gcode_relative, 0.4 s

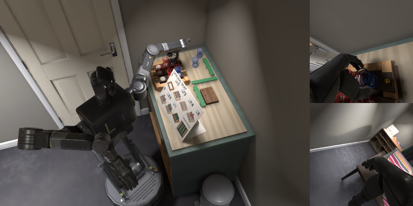R 397 -174 464, 0 0 -100, 100 0 0, 96, tips 15 -12 123, 21 106 124, 4 106 125, -13 107 122, -28 104 102. L -254 796 133, 0 -3 -100, 100 0 0, 61, tips 15 -9 124, 24 -85 125, 6 -85 125, -10 -40 65, -21 -40 59. Base. Camera 890 -346 1607, -49 38 -79, 69 72 -8

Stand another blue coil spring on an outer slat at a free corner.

T1 G91 G1 X-0.1 Y-0.3 Z0.0
T2 G91 G1 X0.0 Y0.0 Z45.5 A0.0 B0.0 C0.0 S60.5
T2 M100 (little) -0.6 -0.2 0.9
